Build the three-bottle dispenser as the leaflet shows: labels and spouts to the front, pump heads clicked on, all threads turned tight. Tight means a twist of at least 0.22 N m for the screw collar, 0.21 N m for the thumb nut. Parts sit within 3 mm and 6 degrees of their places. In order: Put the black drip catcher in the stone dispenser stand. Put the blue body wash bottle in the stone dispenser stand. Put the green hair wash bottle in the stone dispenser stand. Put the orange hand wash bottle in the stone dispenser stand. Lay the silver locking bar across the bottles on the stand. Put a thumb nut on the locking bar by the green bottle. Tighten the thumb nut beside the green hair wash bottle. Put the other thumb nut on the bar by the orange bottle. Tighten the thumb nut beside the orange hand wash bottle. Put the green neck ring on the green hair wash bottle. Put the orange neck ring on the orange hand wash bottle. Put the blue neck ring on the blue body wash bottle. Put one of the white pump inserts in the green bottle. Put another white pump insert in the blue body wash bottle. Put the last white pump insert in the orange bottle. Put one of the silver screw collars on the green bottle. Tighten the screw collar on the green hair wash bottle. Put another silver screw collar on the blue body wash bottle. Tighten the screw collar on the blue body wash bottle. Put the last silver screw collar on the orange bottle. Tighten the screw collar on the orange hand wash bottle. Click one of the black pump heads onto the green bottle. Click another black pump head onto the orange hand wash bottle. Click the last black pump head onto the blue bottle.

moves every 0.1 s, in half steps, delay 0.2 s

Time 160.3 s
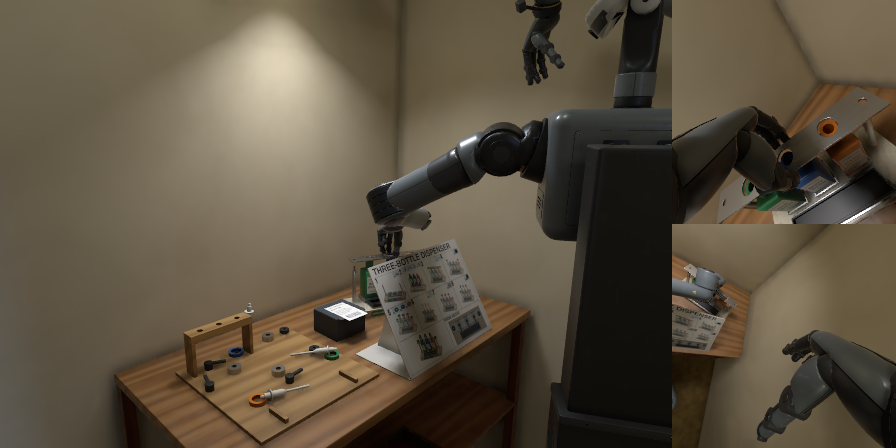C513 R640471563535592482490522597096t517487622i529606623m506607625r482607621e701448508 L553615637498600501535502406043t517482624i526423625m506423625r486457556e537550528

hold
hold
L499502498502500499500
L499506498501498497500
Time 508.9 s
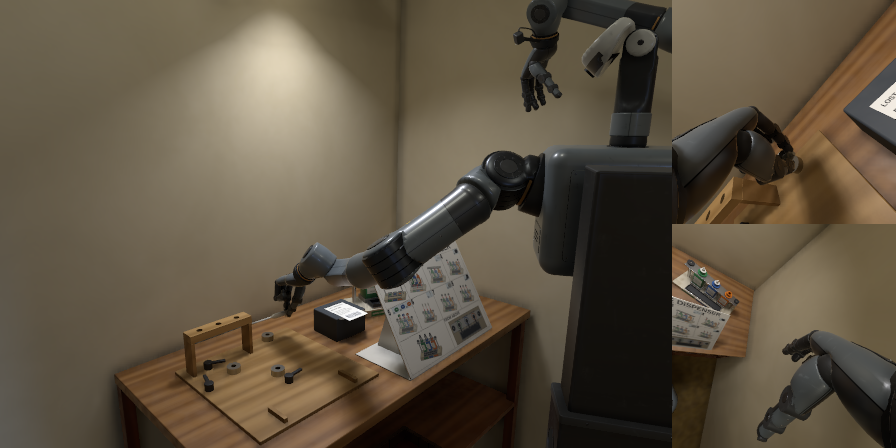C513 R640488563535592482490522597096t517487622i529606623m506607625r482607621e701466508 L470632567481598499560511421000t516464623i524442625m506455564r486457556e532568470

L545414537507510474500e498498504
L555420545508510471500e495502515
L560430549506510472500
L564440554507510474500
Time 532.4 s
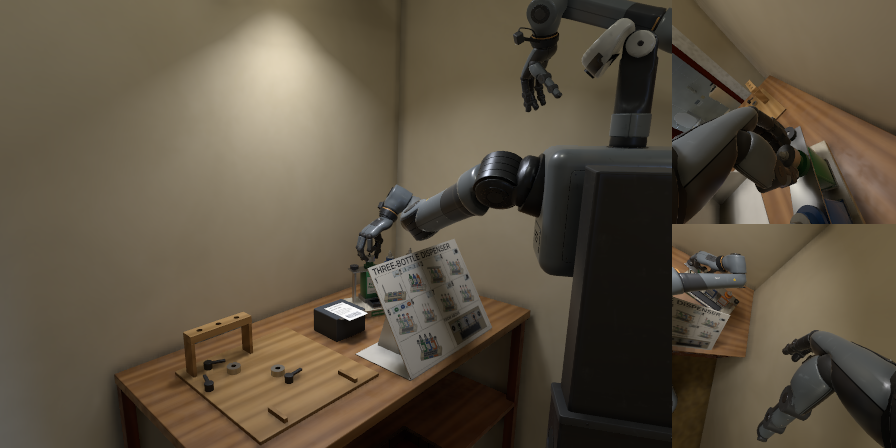C513 R640488563535592482490522597096t517487622i529606623m506607625r482607621e701466508 L534615631500600500585500553032t517477624i526428625m506430624r487460566e563566554

Lt501487497i499507499m500505498r500500497
Lt501489498
L500500500500504500500t501489498i500506499m500505498r500500497
L500500500500536500500r500500497
L498500501500574500500r500500497
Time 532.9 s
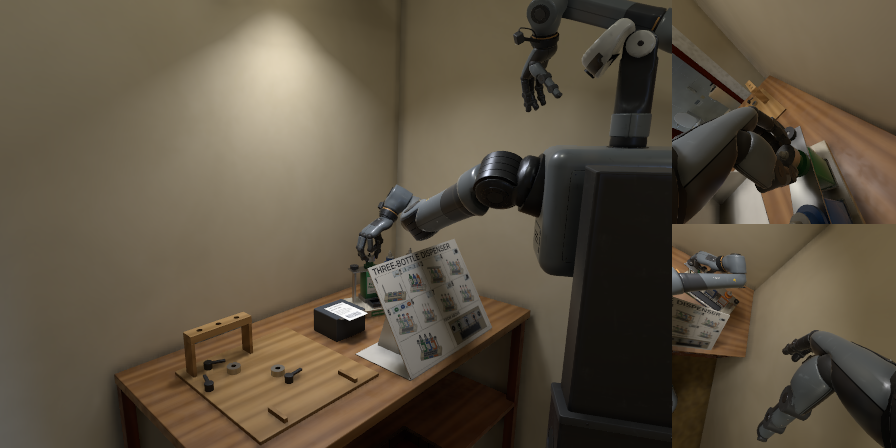C513 R640488563535592482490522597096t517487622i529606623m506607625r482607621e701466508 L534615631500600500585500553029t517475623i526429625m506431624r487460564e563566555

L496500500500594500500t501488497i499507498m500506498r500500497
L496502500502600499500t501486496i499508498m500507498r500500497e412498419
L497502502501602497500t502484496i499508498m500507498
L498500504499604498500r500499498
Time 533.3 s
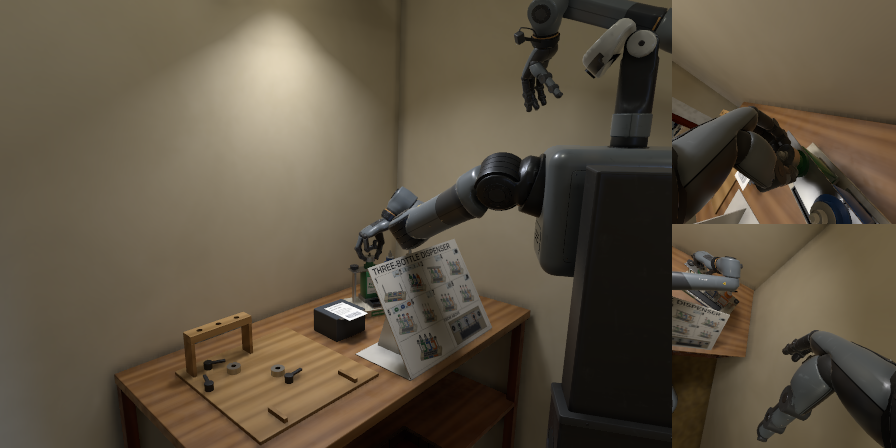C513 R641488563535592482490522597096t517487622i529606623m506607625r482607621e701466508 L534615631499600500600501509028t517475623i526430624m506431624r487459560e551570543

L498502504499604498500t502483496
L498502504499604498500r500499499e441454434
L497502502501606497500
L497502502501604497500r500499499
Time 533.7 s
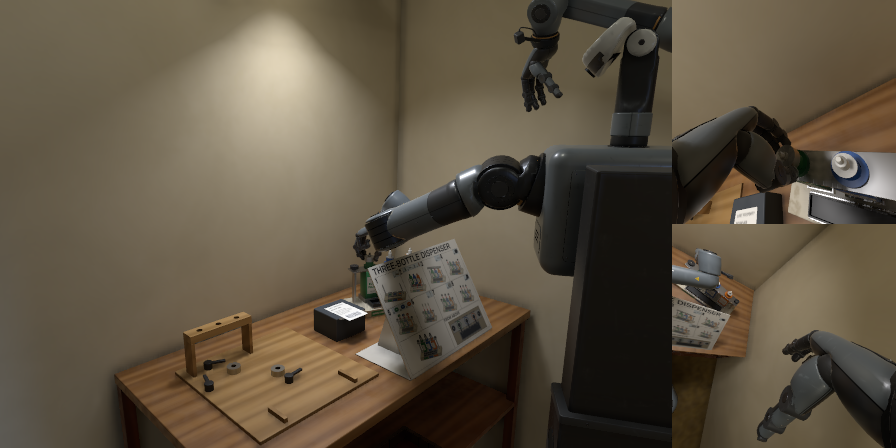C513 R641488562535592482490522597096t517487622i529606623m506607625r482607621e701466508 L534615631500600499577500437027t517476623i526431624m506433624r487459558e535565526

L498502504501594497500
L498502504499582498500
L499502503500556500500
L499502503502522499500
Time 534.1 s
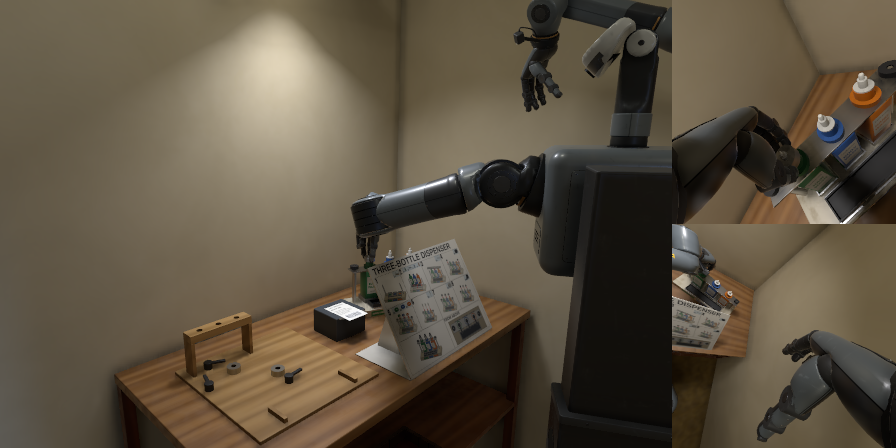C513 R640488562535592482490522597096t517487622i529606623m506607625r482607621e701466508 L534615631500600499511499401027t517476623i526431624m506433624r486458557e526554518

hold
L499502503499500498500
hold
hold
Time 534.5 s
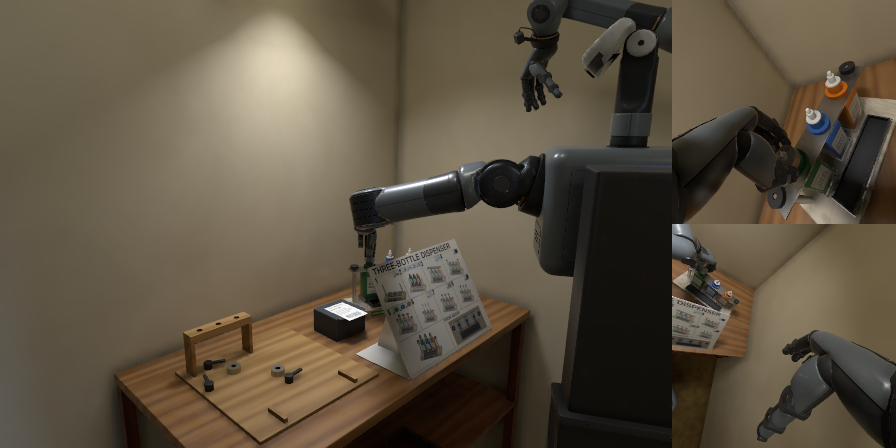C513 R640488563535592482490522597096t517487622i529606623m506607625r482607621e701466508 L534615631499600501486500401027t517476623i526431624m506433623r486457557e525551519

Lt501484496i500506499m500504499
Lt500493499i500503500m500502500
L499502503500498500500t500501500i500499500m500499500
L499502503500492500500t500501500
L501504502499462498500t500501500i500498500m500498500e507532493
L500502500500428500500t500501500i500497500m500497500
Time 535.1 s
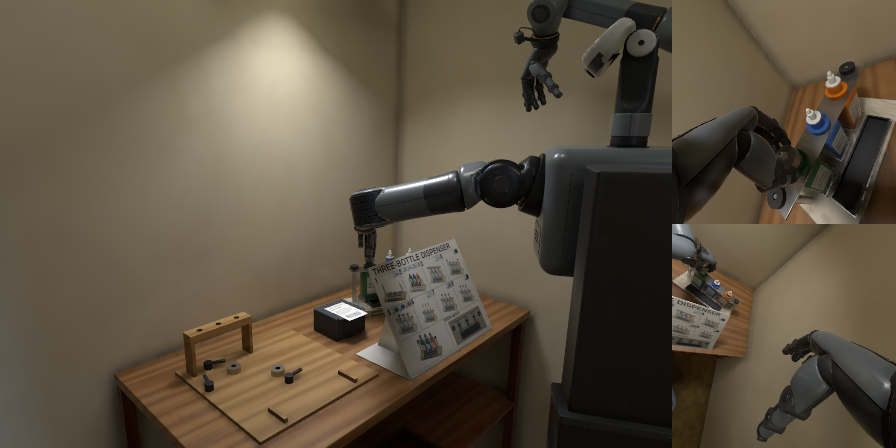C513 R640488563535592482490522597096t517487622i529606623m506607625r482607621e701466508 L534615631500600500486500401029t517477624i526430624m506432624r486457557e525551519

L498498501501408502500t500503500i500496500m500496500
L501496502501400502500i500498500m500497500
L504498502501396502500
L502498503501394502500m500498500r500501504
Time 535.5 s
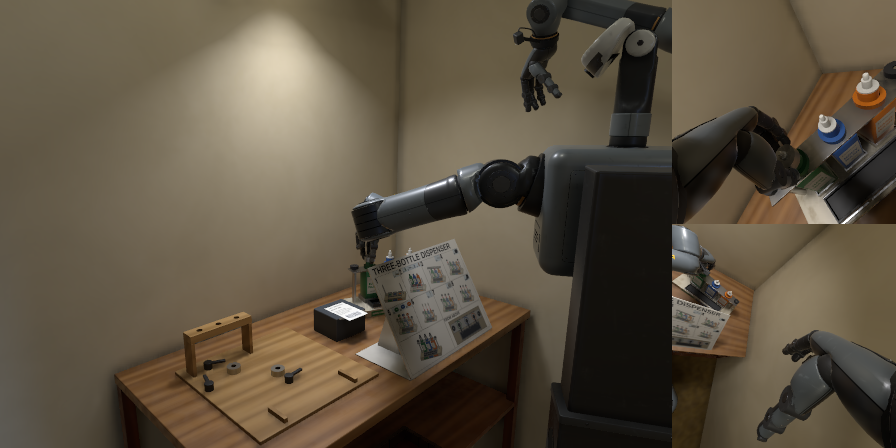C513 R640488563535592482490522597096t517487622i529606623m506607625r482607621e701466508 L534615631500600499532499405035t517480624i526427624m506429624r486457557e528559519

L501498502501394502500i500499501m500498501r500501505
L502498499501394502500r500501505e565520579
L503498498499396503500i500499500r500501505
L502496499499398503500m500499500r500501505
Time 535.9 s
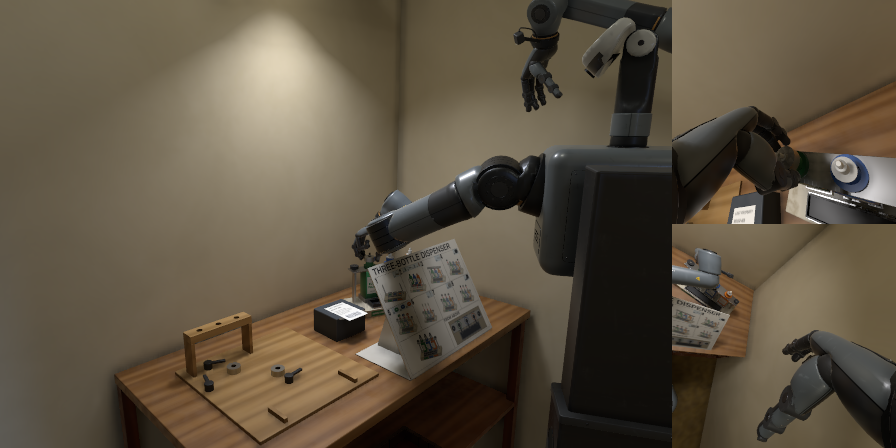C513 R641488563535592482490522597096t517487622i529606623m506607625r482607621e701466508 L534615631501600500590499455039t517481624i526426625m506426624r487458560e539569530

L504498500498404501500
L504498500498412501500
L503498498498442501500r500500501
hold
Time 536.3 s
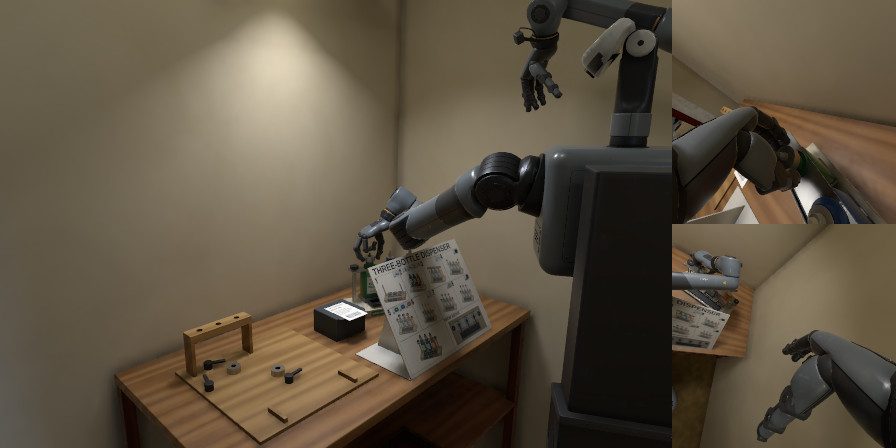C513 R640488563535592482490522597096t517487622i529606623m506607625r482607621e701466508 L534615631500600500596499530040t517482624i526425625m506425625r487460566e556570548

hold
hold
hold
Lt500497500i500502500m500502500
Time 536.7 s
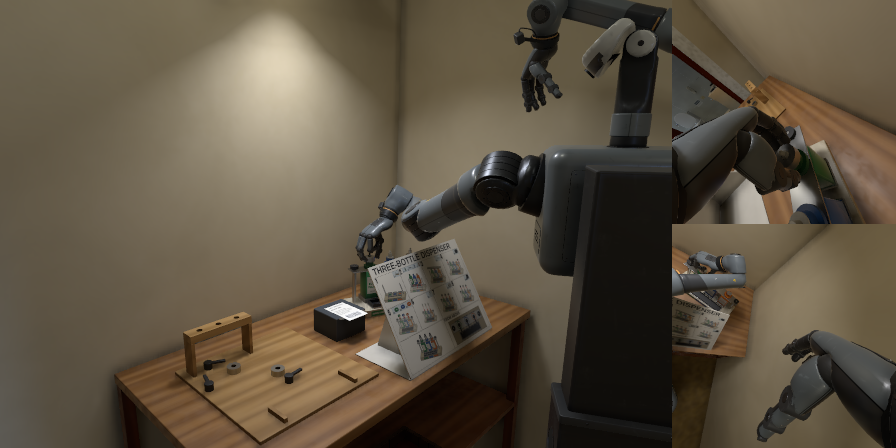C513 R641488563535592482490522597096t517487622i529606623m506607625r482607621e701466508 L534615631500600500585500553040t517482624i526425625m506425625r487460567e563567555

Lt500494500i500505500m500505500
Lm500505500
Lt500495500i500505500m500505500
Lt500495500i500499500m500505500
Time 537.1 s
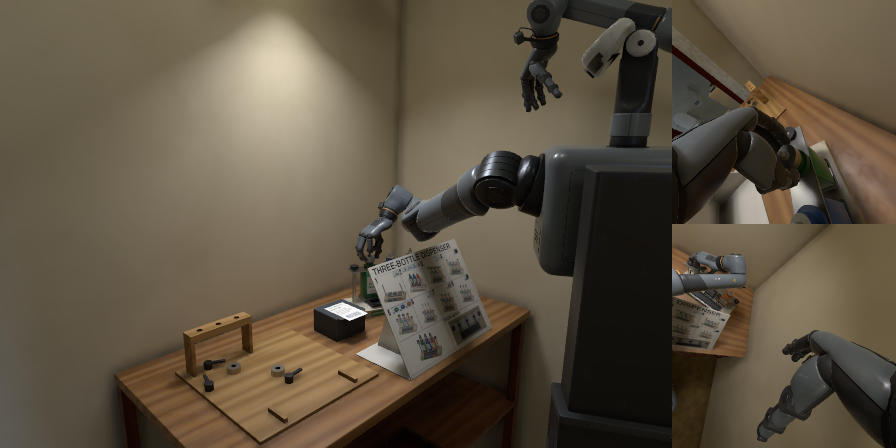C513 R641488563535592482490522597096t517487622i529606623m506607625r482607621e701466508 L534615631500600500585500553036t517479624i526427625m506427625r487460567e563567554

Lt500501500m500505500
Lt500496499i500503499m500501499
Lt501489497i499507499m500504498r500500498
Lt501485497i499508499m500505498r500500497
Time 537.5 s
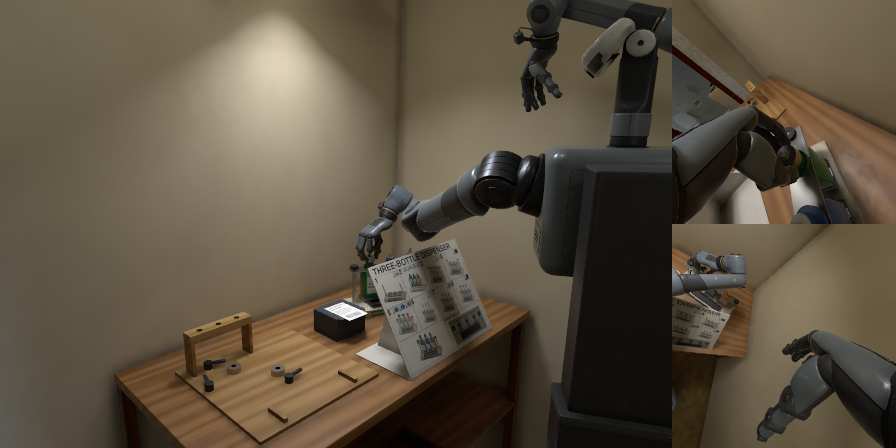C513 R640488563535592482490522597096t517487622i529606623m506607625r482607621e701466508 L534615631500600500585500553031t517477624i526428625m506431625r487460567e563567554

Lm500506498r500500497
L502498499500504500500r500500497
L500500500500536500500t501486497m500507498r500500497e461512468
L498500501500572500500i499508498r500500497
L498500501502594499500t502485496i499509498r500500497
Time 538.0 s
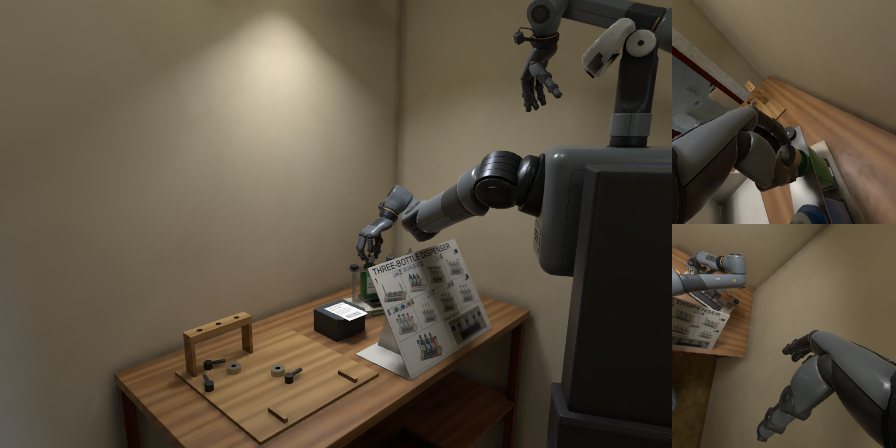C513 R641488563535592482490522597096t517487622i529606623m506607625r482607621e701466508 L534615631500600500586500552028t517475624i526429625m506431624r487460563e563567554

L497502502501600497500t502483495i499510498m500508497
L497502502499602498500t503482495m500509497r500499497e416484418
L498502504500606500500m500508497
L498502504500606500500
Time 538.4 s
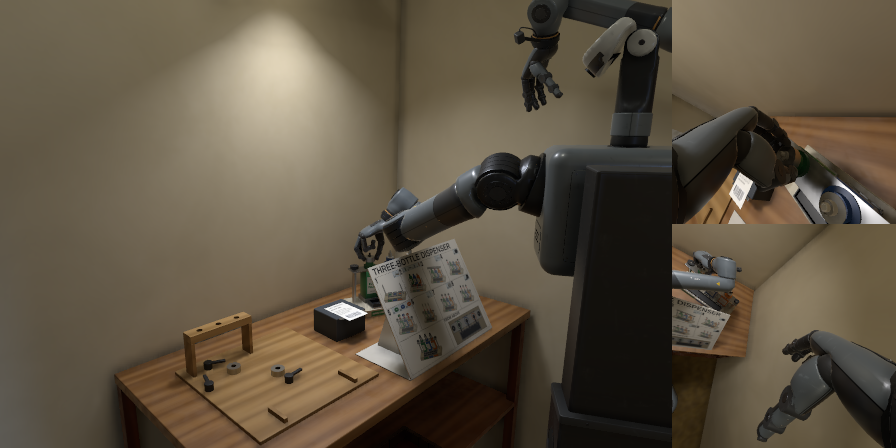C513 R641488562535592482490522597096t517487622i529606623m506607625r482607621e701466508 L534615631500600500600500491028t516475624i526430625m506432624r487460559e546570539

L498502504499604498500r500499499
L498504504499604498500
L499504503501602497500e461444466
L499502503501594497500
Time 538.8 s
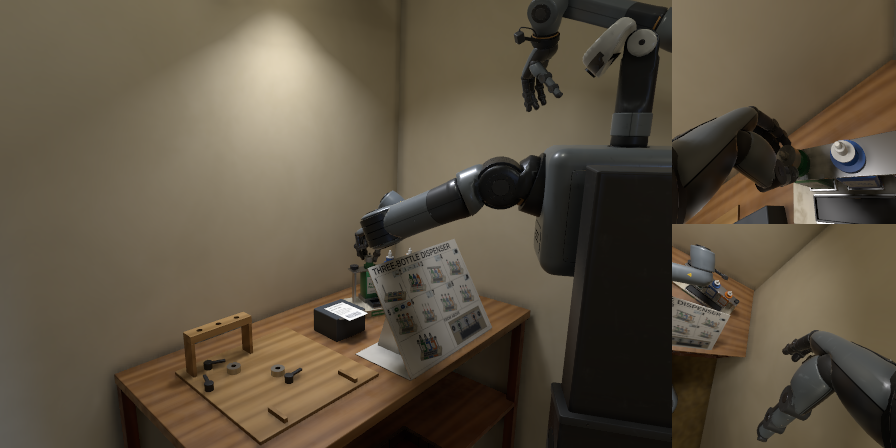C513 R641488562535592482490522597096t517487622i529606623m506607625r482607621e701466508 L534615631499600499563500422028t517476624i526431625m506433624r487458557e532563523

L498504501499584498500
L499502503499556498500
L501502502502524499500
L499502503
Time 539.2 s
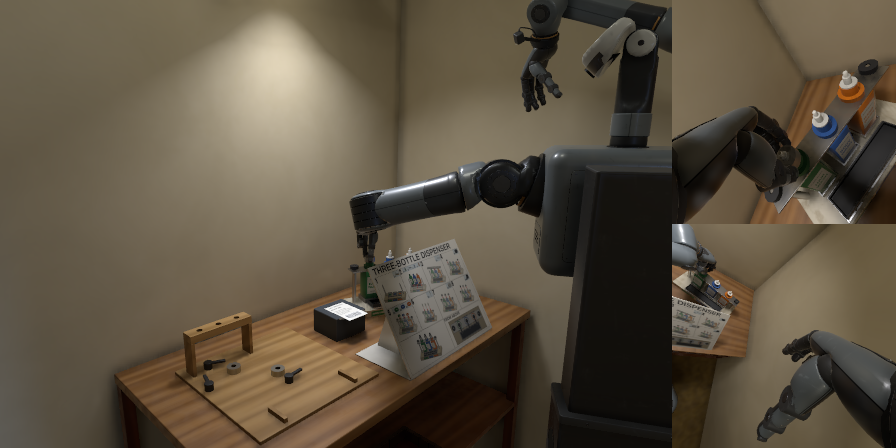C513 R640488563535592482490522597096t517487622i529606623m506607625r482607621e701466508 L534615631500600499496499400027t517476624i526430625m506433624r487458557e525552519

hold
Lt501483495i499508498m500505498r500499500
Lt500492498i500504499m500502499
Lt500501500i500499500m500499500r500501500
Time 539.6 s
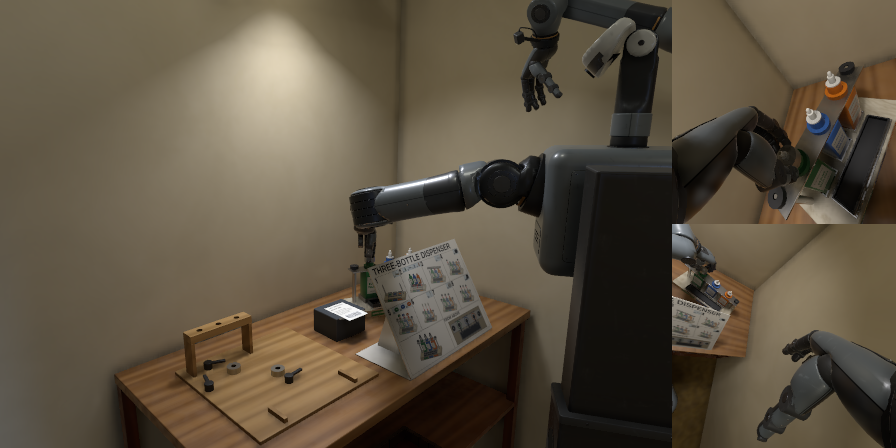C513 R640488562535592482490522597096t517487622i529606623m506607625r482607621e701466508 L534615631500600501486501401028t517476624i526430625m506433624r487458557e525551519

L500502500498498501500r500501500
L500502500498496501500t500501500i500498500m500498500
L500502500499472498500t500501500i500498500m500498500e506530491
R500500500 L500502500500438500500t500503500i500496500m500496500e512552490
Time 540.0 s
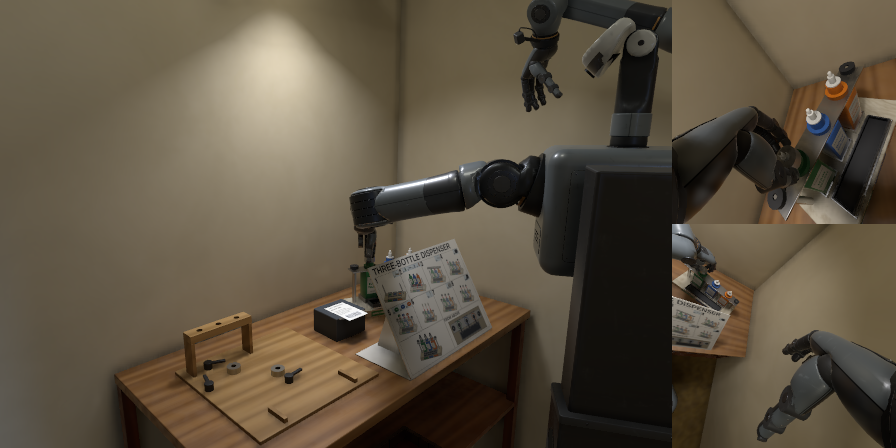C513 R641488563535592482490522597096t517487622i529606623m506607625r482607621e701466508 L534615631500600500486500401031t517478624i526429625m506432624r487458557e525551519

L500500500501412502500t500504500m500495500r500501504
L501496502503400501500t500503500m500495500r500501505
L501498502503396501500i500499500r500501505
L502498503501396502500m500499501r500501506
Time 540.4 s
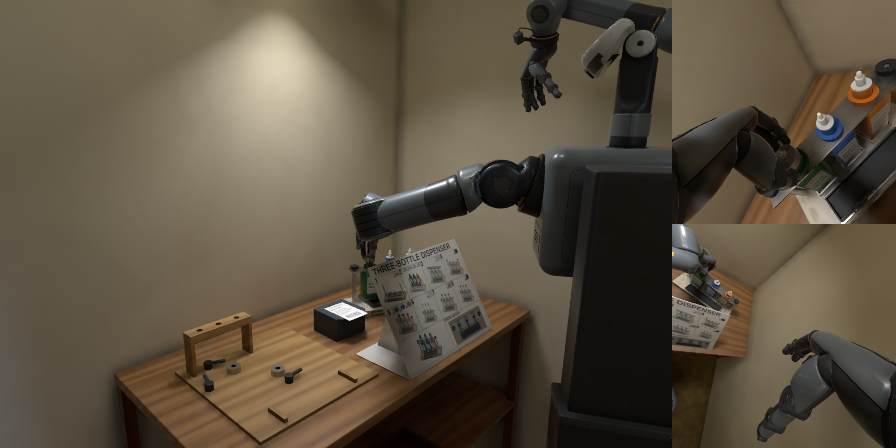C513 R640488563535592482490522597096t517487622i529606623m506607625r482607621e701466508 L534615631500600499526499403038t517481624i526426625m506428624r487458558e528559518

L502498503501396502500
L503498501499394503500e565520579
L503498501499396503500t500499500
L503494501499398503500r500500501
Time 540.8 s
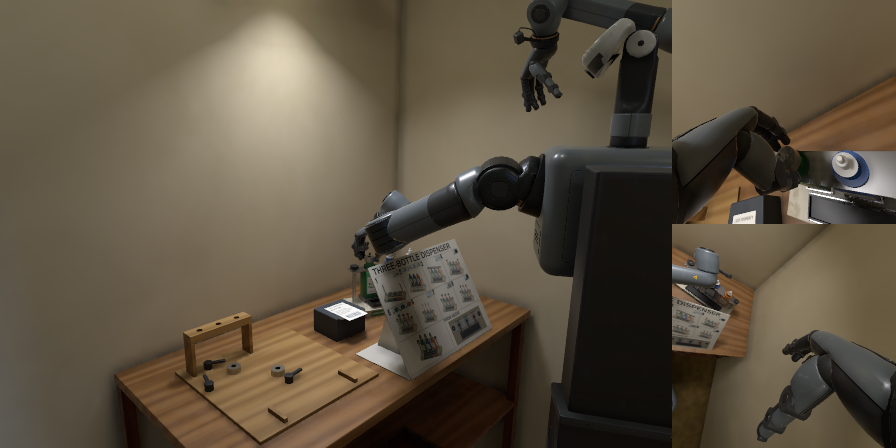C513 R640488563535592482490522597096t517487622i529606623m506607625r482607621e701466508 L534615631501600500587499450041t517482624i526425625m506425625r487460565e538569529

L505498497499400503500
L503498498499406503500e582474583
L503498498498430501500
L502496499498468501500
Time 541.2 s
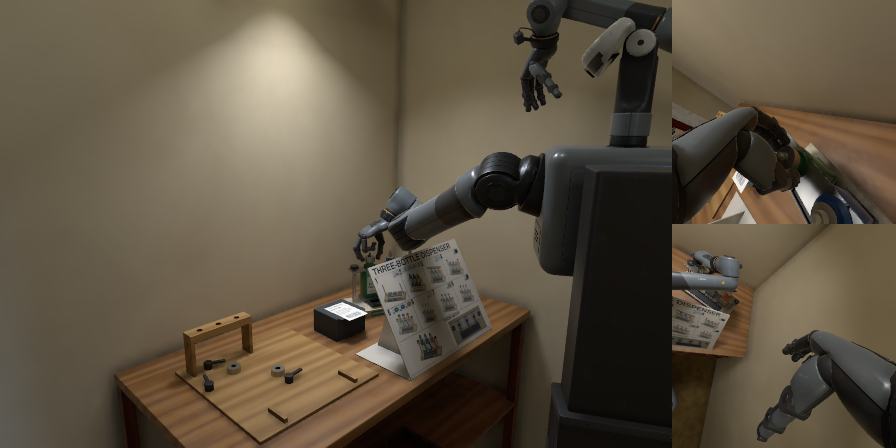C513 R640488563535592482490522597096t517487622i529606623m506607625r482607621e701466508 L534615631501600500597499524040t517481624i526425625m506425625r487460566e555570546

hold
hold
Lt500499500m500501500
Lt500495500i500505500m500506500
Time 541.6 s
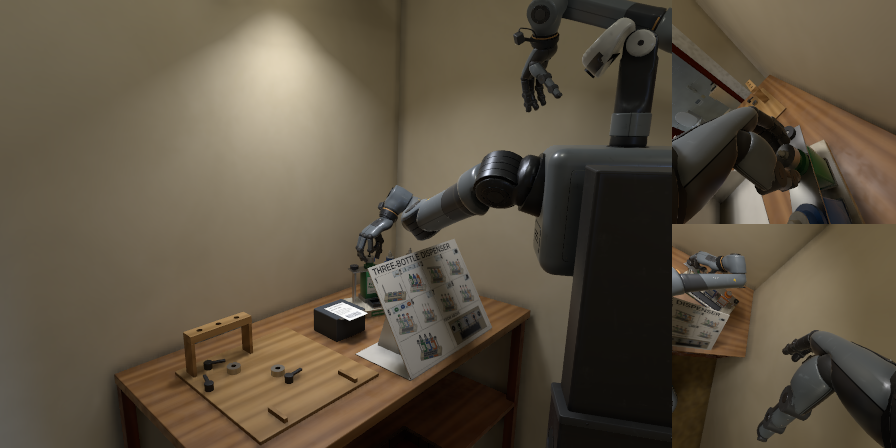C513 R641488563535592482490522597096t517487622i529606623m506607625r482607621e701466508 L534615631500600500584500554040t517481624i526425625m506425625r487460567e563566555

Lt500495500
Lt500495500i500505500m500506500
Lt500496500i500502500
Lt500496499m500503499
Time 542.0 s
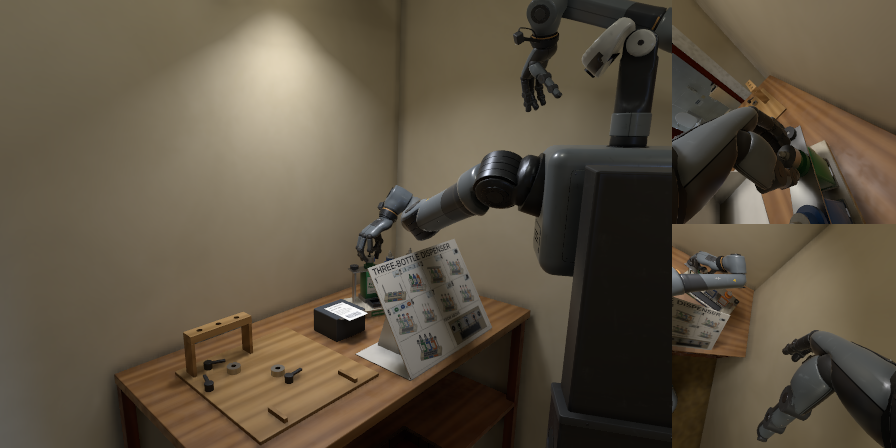C513 R640488563535592482490522597096t517487622i529606623m506607625r482607621e701466508 L534615631500600500585500553033t517478624i526428625m506430625r487460567e563566555

Lt501489498i500505499m500505498r500500498
Lt501482495i499509498m500508496r500500497
Lm500508497r500500497
L500500500500526500500t502482495i499510498m500510497r500500497
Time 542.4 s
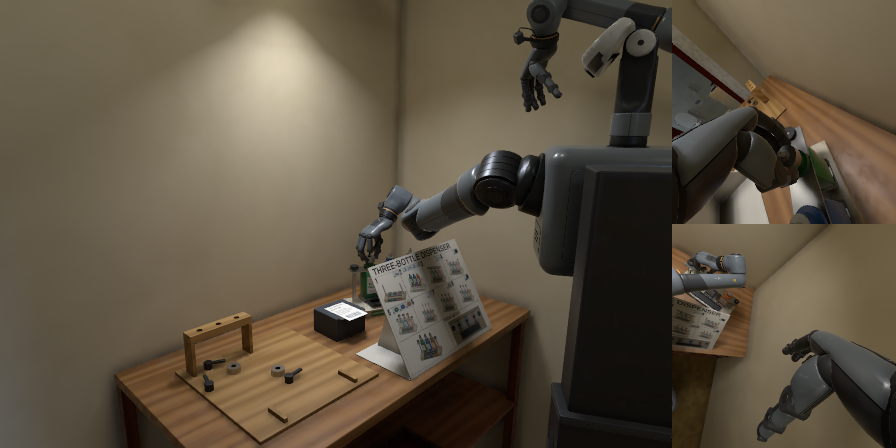C513 R640488563535592482490522597096t517487622i529606623m506607625r482607621e701466508 L534615631500600500585500553030t517477624i526429625m506431625r487460566e563566555

L498500501500564500500r500500497
L498500501502590499500r500500497
L497500502502600499500r500500497e410506415
L498502504500602500500
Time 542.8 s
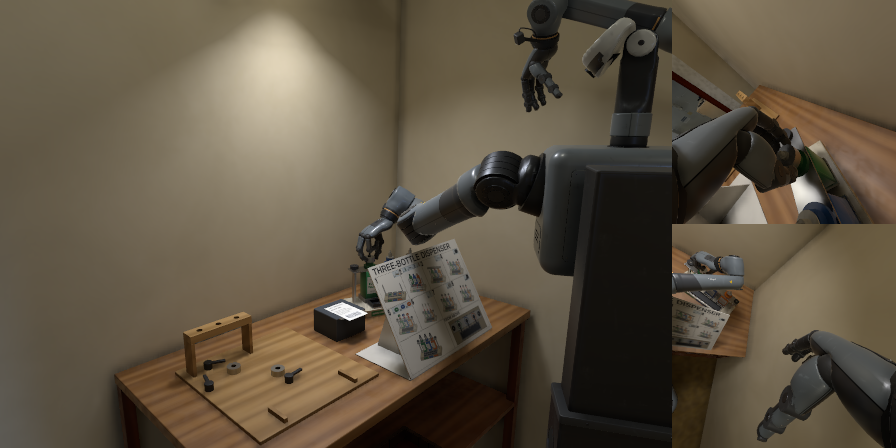C513 R641488563535592482490522597096t517487622i529606623m506607625r482607621e701466508 L534615631500600499594501533028t516475623i526430625m506432625r487460562e557569549

L498502504499604498500r500499497
L498502504499604498500
L498502504499604498500e437456431
L499502503499606498500m500507497r500499499
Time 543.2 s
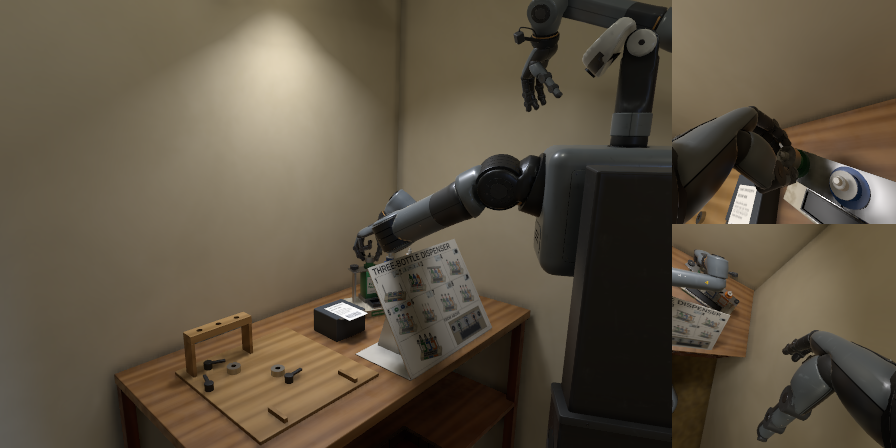C513 R640488562535592482490522597096t517487622i529606623m506607625r482607621e701466508 L534615631500600499591500458028t516477623i525431625m506433625r487460559e539568531

L499504503501606497500
L499504503501598497500
L501502502499586498500
L501502502499566498500
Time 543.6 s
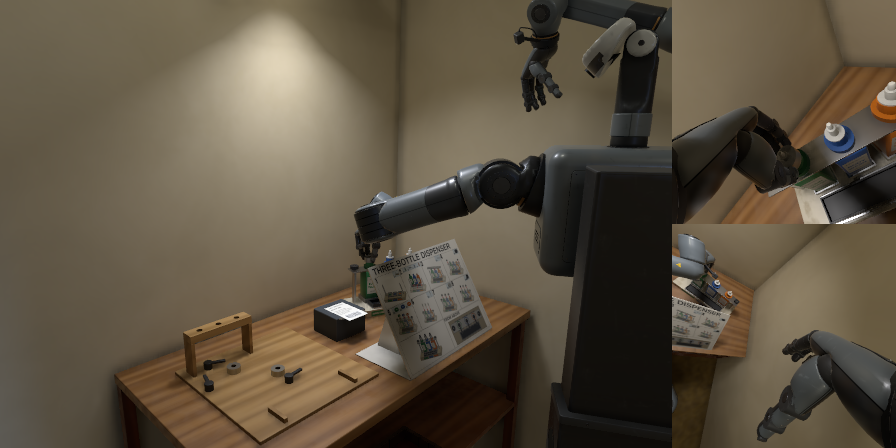C513 R640488563535592482490522597096t517487622i529606623m506607625r482607621e701466508 L534615631499600499533499406028t517477623i525432625m506433624r487458557e528558519

L501502502502534499500
hold
hold
Lt502484496i499507498m500506498r500499500
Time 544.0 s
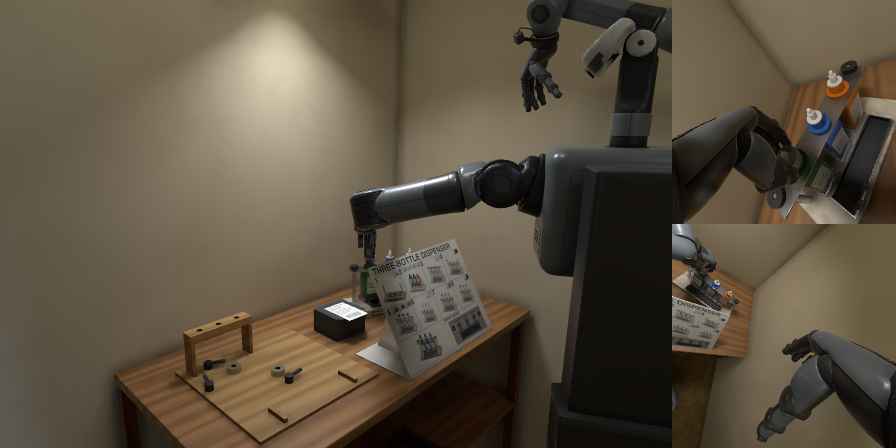C513 R640488563535592482490522597096t517487622i529606623m506607625r482607621e701466508 L534615631499600500486500401028t517477623i525431625m506433624r487458557e526552519

Lt501494499i500503499m500502499
Lt500501500i500499500m500499500r500501500
L501502502499492498500t500501500i500499500m500499500r500501500
L500504500500462500500t500501500i500498500m500498500e507532493
L500502500500430500500t500501500i500497500m500498500
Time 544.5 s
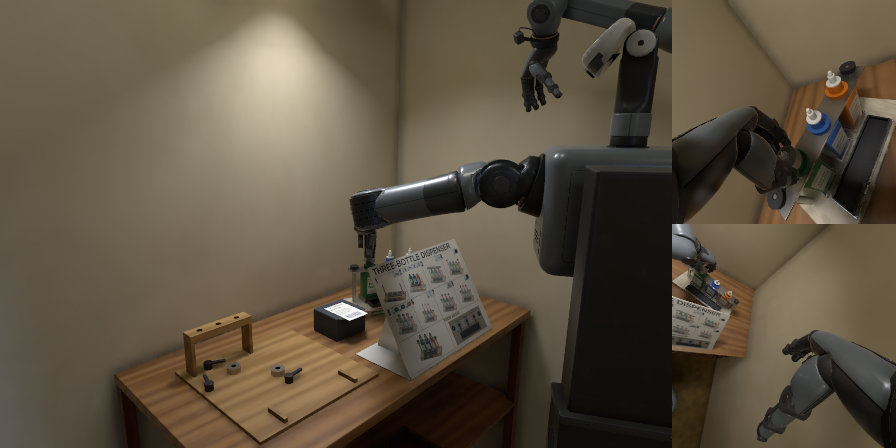C513 R640488563535592482490522597096t517487622i529606623m506607625r482607621e701466508 L534615631500600500487500401031t517479624i526430624m506432624r487458557e526552519

L500500500501408502500t500504500i500495500m500494500r500500501
L501496502501398502500t500503500m500494500r500501505
L501496502501396502500r500501505
L501498502502394503500r500501506
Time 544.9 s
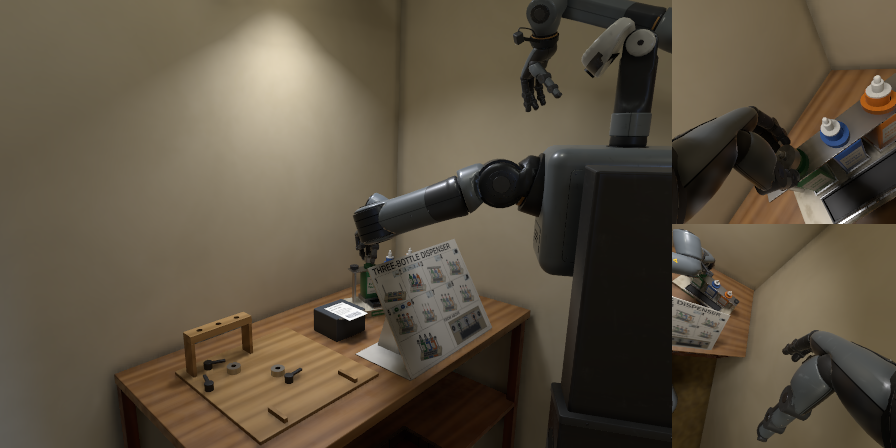C513 R640488563535592482490522597096t517487622i529606623m506607625r482607621e701466508 L534616631501600499540499409038t517481624i526426624m506428624r487458557e528560519

L503498501502394503500r500500505
L503498501499396503500r500500504e567520581
L503496501498396501500
L502494499499398503500
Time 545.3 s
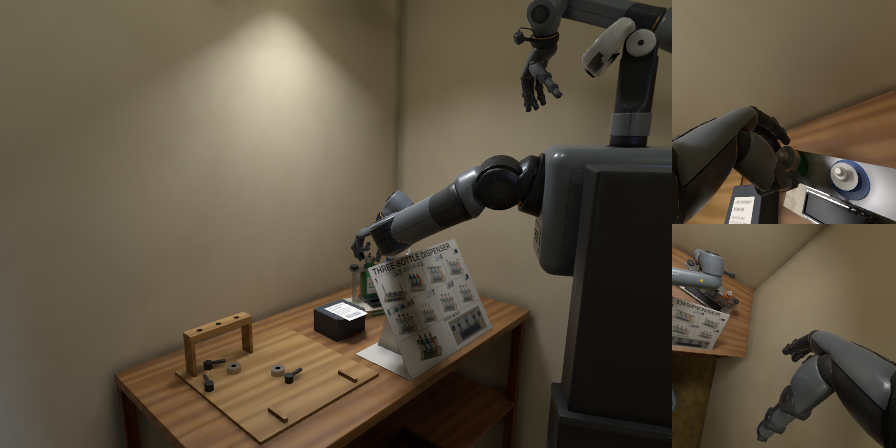C513 R640488563535592482490522597096t517487622i529606623m506607625r482607621e701466508 L534616631501600501593499464041t517482623i526425624m506425624r487460565e539570530

L503498498499404503500r500500501
L502498499499412503500
L502496499498442501500
hold
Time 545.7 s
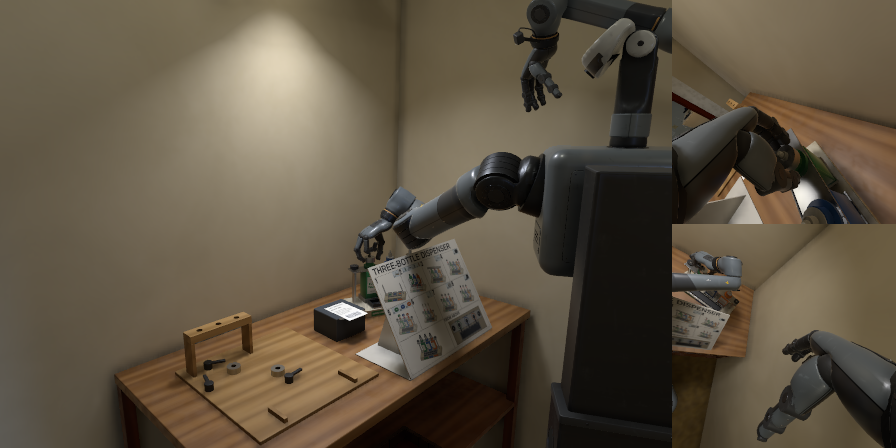C513 R640488563535592482490522597096t517487622i529606623m506607625r482607621e701466508 L534616631501600501593499538041t517482623i526425624m506425624r487460567e556570548

hold
hold
hold
Lt500498500i500502500m500502500
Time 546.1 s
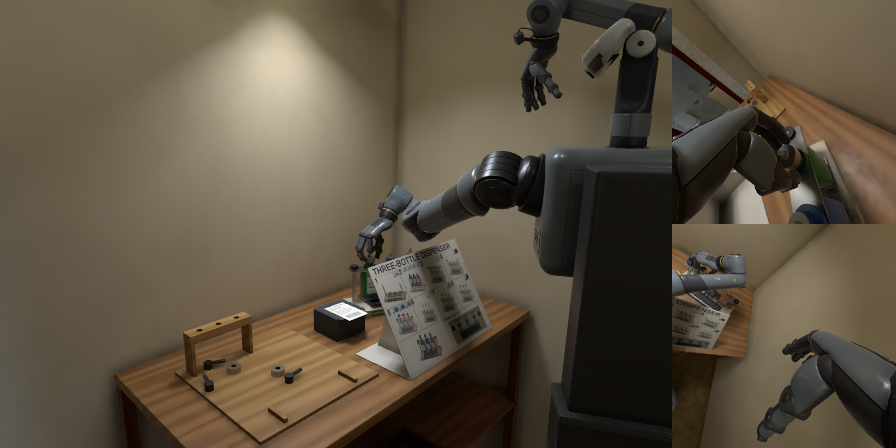C513 R640488563535592482490522597096t517487622i529606623m506607625r482607621e701466508 L534615631500600500585500553041t517482623i526425624m506425624r487460567e564567555

Lt500495500i500504500m500504500
Lt500495500i500504500m500504500
Lt500495500i500504500m500504500
Lt500496500i500501500m500504500
